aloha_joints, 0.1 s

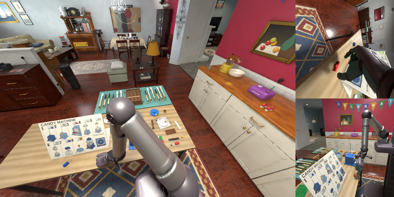R joints -41 52 11 120 -21 -35 -51, 320 390 59, 48 15 -87, -30 96 0, 38, tips 15 10 125, 15 83 126, 7 43 74, -10 41 66, -22 39 60. Torso joints 755. Base. Camera 24 139 853, 73 -15 -66, -20 -98 0
[-0.719, 0.911, 0.184, 2.093, -0.374, -0.615, -0.883, 0.40, 0.015, 0.010, 0.125, 0.015, 0.083, 0.126, 0.007, 0.043, 0.074, -0.010, 0.041, 0.066, -0.022, 0.039, 0.060, 0.755, 0.000, 0.000, 0.000]

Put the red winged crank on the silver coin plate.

[-0.716, 0.956, 0.178, 2.060, -0.382, -0.626, -0.889, 0.40, 0.015, 0.010, 0.125, 0.015, 0.084, 0.126, 0.007, 0.043, 0.074, -0.010, 0.041, 0.066, -0.021, 0.039, 0.060, 0.755, 0.000, 0.000, 0.000]
